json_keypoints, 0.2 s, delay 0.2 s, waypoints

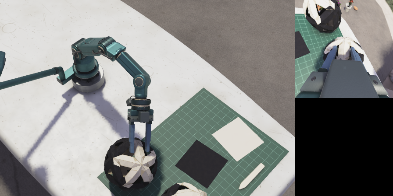R 490 -169 909, 48 -56 -67, -51 -81 30, 45. Camera 917 -587 2027, -40 43 -81, 73 68 0
{"arm": {"points": [432.5, -102.2, 990.0, 507.0, -143.4, 899.4, 474.0, -195.5, 919.2]}}

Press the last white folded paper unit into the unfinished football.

{"arm": {"points": [432.3, -102.9, 990.6, 506.6, -143.2, 899.3, 473.6, -195.6, 918.8]}}
